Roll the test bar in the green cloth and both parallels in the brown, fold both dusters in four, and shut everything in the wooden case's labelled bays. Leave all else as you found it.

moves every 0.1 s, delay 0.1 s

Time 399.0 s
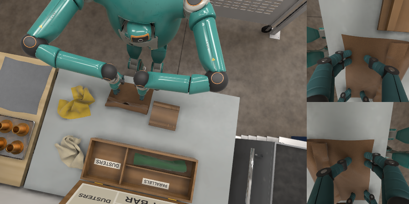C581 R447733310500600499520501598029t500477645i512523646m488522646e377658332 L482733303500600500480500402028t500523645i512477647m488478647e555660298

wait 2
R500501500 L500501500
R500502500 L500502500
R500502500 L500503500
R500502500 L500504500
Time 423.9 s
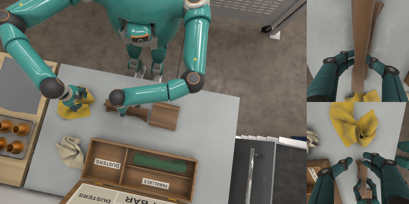C581 R409699284500600500522500598024t500479645i512520647m488520647e364641344 L459725281499600500476500403020t500524646i512487647m488487647e532657296

L500490500
L500490500
L499490500
L499491501
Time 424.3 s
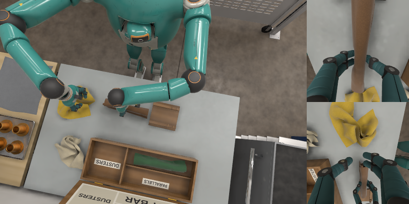C581 R409699284500600500522500598024t500479645i512520647m488520647e364641344 L459720280499600500476500403020t500524646i512487647m488487647e532655296

L500493501
L500495500
hold
L500498500
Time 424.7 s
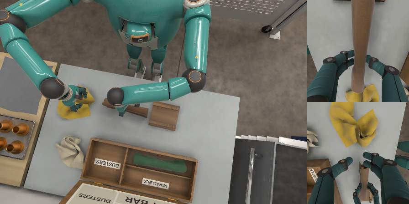C581 R409699284500600500522500598024t500479645i512520647m488520647e364641344 L459717280499600500476500403020t500524646i512487647m488487647e532654296

hold
hold
hold
hold
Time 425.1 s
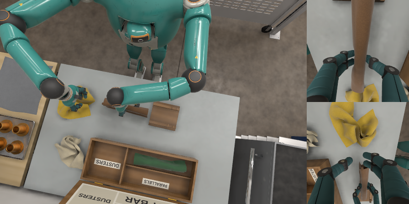C581 R409699284500600500522500598024t500479645i512520647m488520647e364641344 L459717280499600500476500403020t500524646i512487647m488487647e532654296

hold
hold
hold
hold
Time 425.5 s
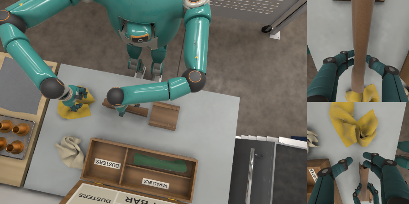C581 R409699284500600500522500598024t500479645i512520647m488520647e364641344 L459717280499600500476500403020t500524646i512487647m488487647e532654296

hold
hold
hold
hold
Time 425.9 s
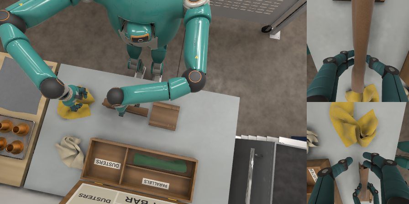C581 R409699284500600500522500598024t500479645i512520647m488520647e364641344 L459717280499600500476500403020t500524646i512487647m488487647e532654296

hold
hold
hold
hold
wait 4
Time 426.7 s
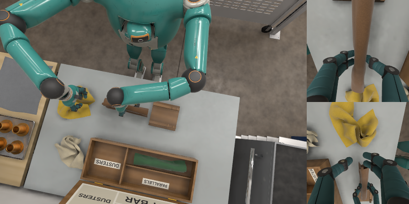C581 R409699284500600500522500598024t500479645i512520647m488520647e364641344 L459717280499600500476500403020t500524646i512487647m488487647e532654296

hold
hold
hold
hold
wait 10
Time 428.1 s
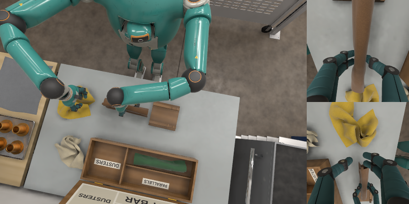C581 R409699284500600500522500598024t500479645i512520647m488520647e364641344 L459717280499600500476500403020t500524646i512487647m488487647e532654296

hold
hold
hold
hold
hold
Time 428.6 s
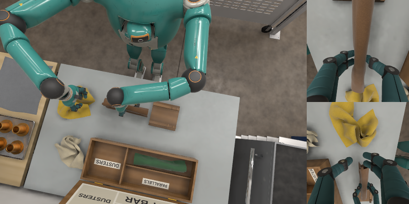C581 R409699284500600500522500598024t500479645i512520647m488520647e364641344 L459717280499600500476500403020t500524646i512487647m488487647e532654296

hold
hold
hold
hold
hold
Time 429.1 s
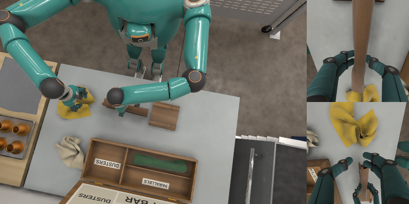C581 R409699284500600500522500598024t500479645i512520647m488520647e364641344 L459717280499600500476500403020t500524646i512487647m488487647e532654296

hold
hold
hold
hold
hold
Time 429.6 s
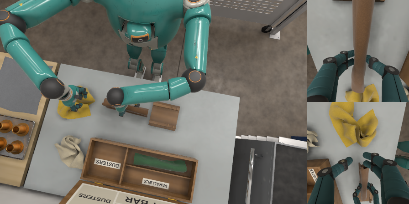C581 R409699284500600500522500598024t500479645i512520647m488520647e364641344 L459717280499600500476500403020t500524646i512487647m488487647e532654296

hold
hold
L503490499500499500500
L506481497
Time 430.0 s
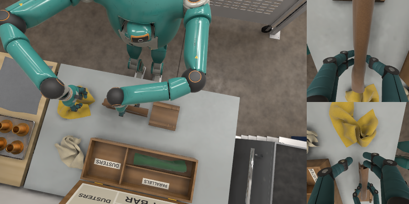C581 R409699284500600500522500598024t500479645i512520647m488520647e364641344 L459717280499600500476500403020t500524646i512487647m488487647e532654296

L511473495500499499500
L515471493500499499500
L519475491
L523483489500499500500
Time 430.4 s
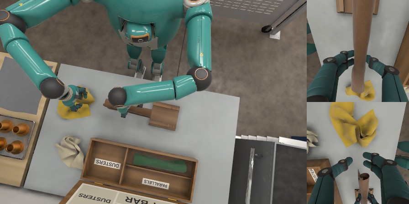C581 R409699284500600500522500598024t500479645i512520647m488520647e364641344 L463708278500600500478500403020t500524646i512487647m488487647e535649296

L527487487
L530488485500499499500
L534490484
L536492483
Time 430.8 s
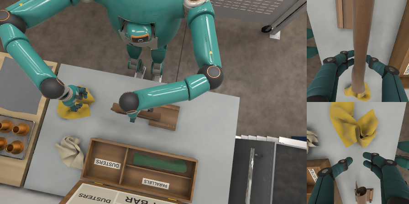C581 R409699284500600500522500598024t500479645i512520647m488520647e364641344 L476702272501600500479500402020t500524646i512487647m488487647e545646296

L537493483500499500500
L536493483
L535494484
L534496485
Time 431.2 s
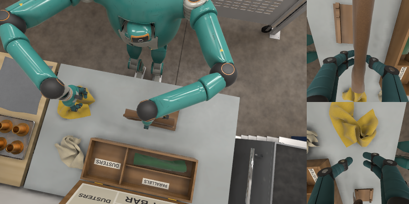C581 R409699284500600500522500598024t500479645i512520647m488520647e364641344 L490700265500600500480500402020t500524646i512487647m488487647e556645298

L534497485
L533497486
L530497488500499500500
L525497491
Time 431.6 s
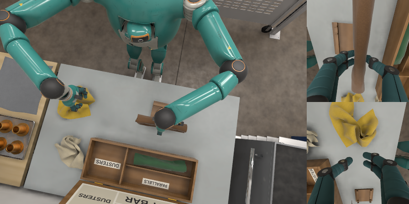C581 R409699284500600500522500598024t500479645i512520647m488520647e364641344 L504699259500600500480500402020t500524646i512487647m488487647e565645301

L518497493
L512498495499500499500
hold
hold
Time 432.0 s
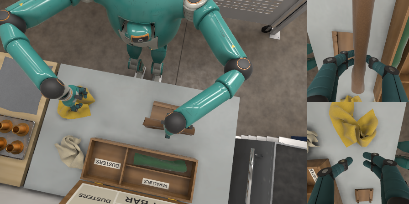C581 R409699284500600500522500598024t500479645i512520647m488520647e364641344 L513699255501600500481500402020t500524646i512487647m488487647e570645303

hold
hold
hold
hold
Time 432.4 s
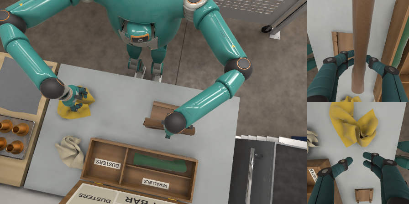C581 R409699284500600500522500598024t500479645i512520647m488520647e364641344 L513699255501600500481500402020t500524646i512487647m488487647e570645303

hold
hold
hold
hold
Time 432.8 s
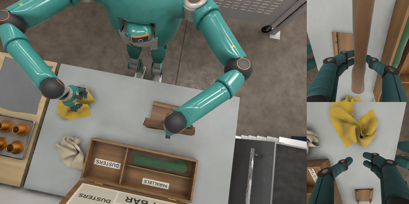C581 R409699284500600500522500598024t500479645i512520647m488520647e364641344 L513699255501600500481500402020t500524646i512487647m488487647e570645303

B502500500
B503500500
R500500500 B504500500
L500498500 B506500500
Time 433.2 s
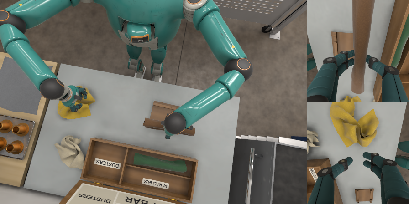C581 R409699283500600500521500598024t500479645i512520647m488520647e364641344 L513699255501600500481500402020t500524646i512487647m488487647e570645302

B507500500
B508500500
B509500500
B509500500
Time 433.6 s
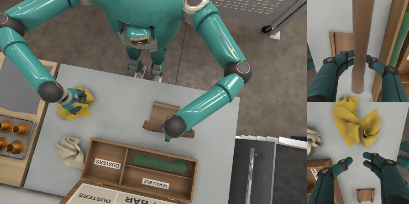C581 R408699280500600500522500598024t500479645i512520647m488520647e364641341 L512699252501600500481500402020t500524646i512487647m488487647e569645299

B510500500
B510500500
B510500500
B510500500
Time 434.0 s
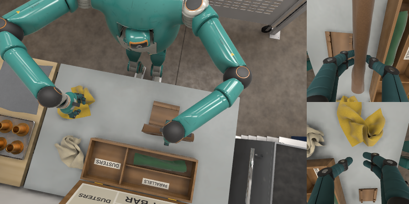C581 R408699276500600500522500598024t500479645i512520647m488520647e363641337 L512699248501600500481500402020t500524646i512487647m488487647e568645295

B511500500
B510500500
B510500500
B509500500
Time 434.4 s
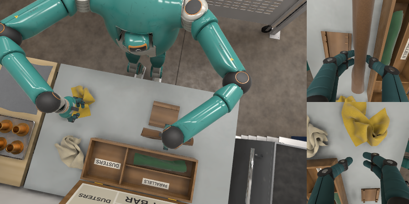C581 R407699271500600500522500598024t500479645i512520647m488520647e362641332 L511699243501600500481500402020t500524646i512487647m488487647e567645291

B508500500
B506500500
B505500500
B505500500
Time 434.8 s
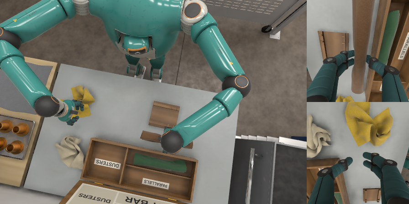C581 R406699268500600500522500598024t500479645i512520647m488520647e361641329 L510699240501600500481500402020t500524646i512487647m488487647e567645287

hold
B502500500
hold
B501500500
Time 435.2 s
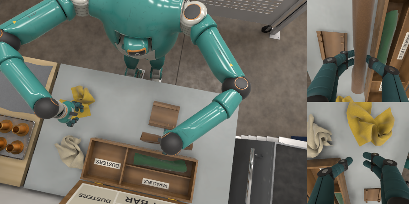C581 R406699267500600500522500598024t500479645i512520647m488520647e361641328 L510699238501600500481500402020t500524646i512487647m488487647e566645286

B503500500
B505500500
B506500500
B507500500
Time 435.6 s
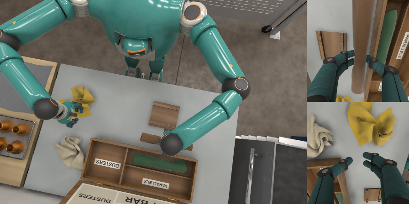C581 R405699265500600500521500598024t500479645i512520647m488520647e361641326 L509699237501600500481500402020t500524646i512487647m488487647e566645285

B509500500
B510500500
B510500500
B510500500
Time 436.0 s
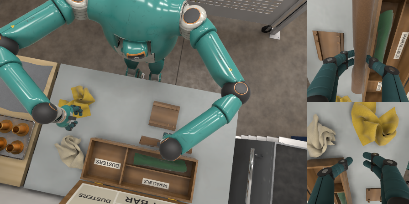C581 R405699262500600500522500598024t500479645i512520647m488520647e360641323 L509699233501600500481500402020t500524646i512487647m488487647e566645281

B510500500
B510500500
B509500500
B508500500
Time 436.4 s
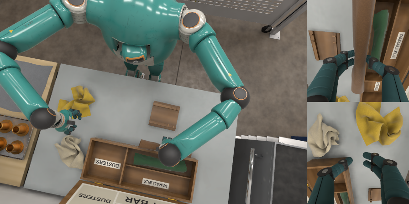C581 R404699257500600500522500598024t500479645i512520647m488520647e359641319 L508699229501600500481500402020t500524646i512487647m488487647e565645277

B507500500
B506500500
B505500500
hold
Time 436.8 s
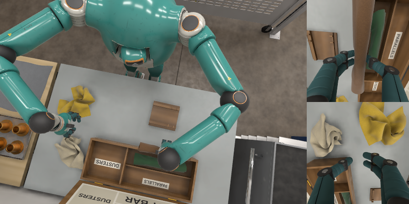C581 R403699255500600500522500598024t500479645i512520647m488520647e359641316 L507699226501600500481500402020t500524646i512487647m488487647e564645274

hold
hold
hold
hold
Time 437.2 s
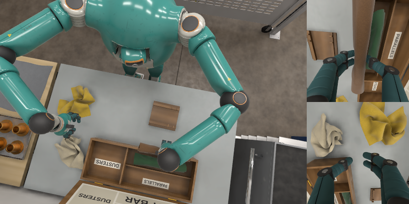C581 R403699254500600500522500598024t500479645i512520647m488520647e359641315 L507699226501600500481500402020t500524646i512487647m488487647e564645273

hold
hold
hold
hold
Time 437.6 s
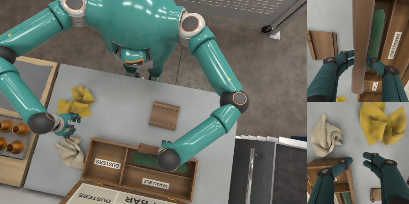C581 R403699254500600500522500598024t500479645i512520647m488520647e359641315 L507699226501600500481500402020t500524646i512487647m488487647e564645273

hold
hold
hold
hold
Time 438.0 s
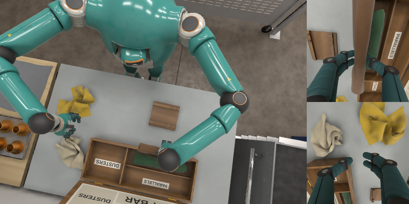C581 R403699254500600500522500598024t500479645i512520647m488520647e359641315 L507699226501600500481500402020t500524646i512487647m488487647e564645273

L499498496
L498498492
L498499487
L498500484
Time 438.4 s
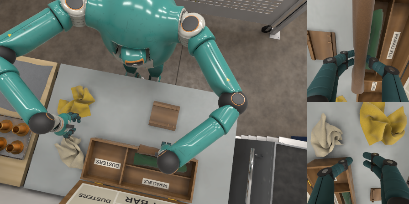C581 R403699254500600500522500598024t500479645i512520647m488520647e359641315 L507699224501600500481500402020t500524646i512487647m488487647e563645273

L497501483
L497501484
L497502485
L497503486
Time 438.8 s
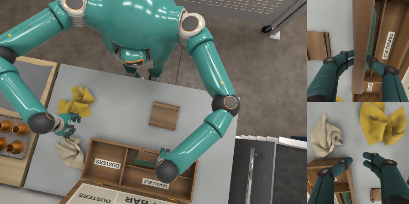C581 R403699254500600500522500598024t500479645i512520647m488520647e359641315 L506700216501600500481501402020t500524646i512487647m488487647e557646271

L497504487499500501500
L497506487498500501500
L498509488498500500500
L498512489498500500500
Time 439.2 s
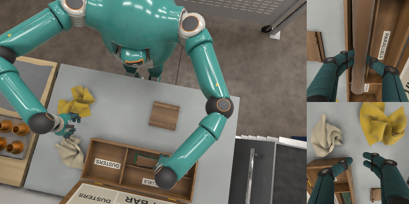C581 R403699254500600500522500598024t500479645i512520647m488520647e359641315 L504703211500600499481499402020t500524646i512487647m488487647e552648269

L498513490498500500500
L498513491497500500500
L499513491497500500500
L499513492497500501500
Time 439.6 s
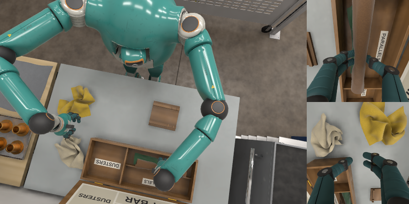C581 R403699254500600500521500598024t500479645i512520647m488520647e359641315 L503709206500600496481496402020t500524646i512487647m488487647e549651268

L498512492497501501500
L498511491496500501500
L498510490495500501500
L497509489494500501500
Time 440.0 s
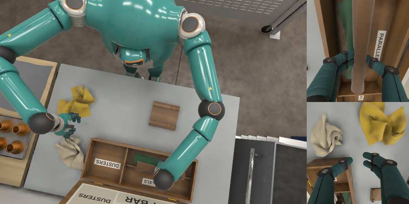C581 R403699254500600500522500598024t500479645i512520647m488520647e359641315 L503716202498600492481491402020t500524646i512487647m488487647e547654268

L497507487494500501500
L497505487494500501500
L498503487494500501500
L498502489494500501500
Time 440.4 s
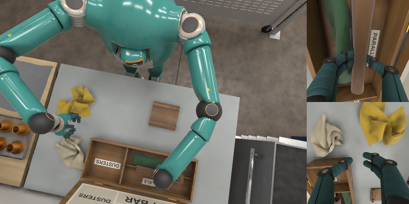C581 R403699254500600500522500598024t500479645i512520647m488520647e359641315 L501719196497599483481483403020t500524646i512487647m488487647e546657267

L498501492496500501500
L499499495497500500500
L499498497
hold
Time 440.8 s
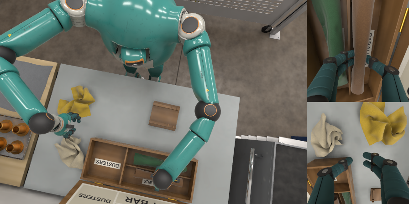C581 R403699254500600500522500598024t500479645i512520647m488520647e359641315 L501720193496598478481478404020t500524646i512487647m488487647e545658267

hold
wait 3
L501498501
hold
hold
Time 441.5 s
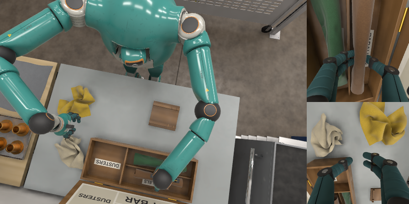C581 R403699254500600500522500598024t500479645i512520647m488520647e359641315 L501720193496597478481478404020t500524646i512487647m488487647e545658267

hold
hold
L499498500
L499499499
L499500498499500501500
